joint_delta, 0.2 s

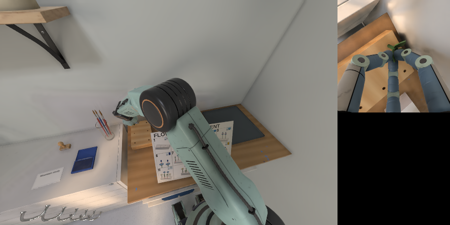R joints -30 39 86 -40 28 122, 591 286 902, 47 0 -88, 43 -87 23, 1, tips 0 -9 145, 8 4 147, -7 3 146. Torso joints 259. Base. Camera 50 187 1509, 66 -20 -72, -28 -96 0

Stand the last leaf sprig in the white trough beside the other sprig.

R499486499516512482499t500507496i487494493m510496495
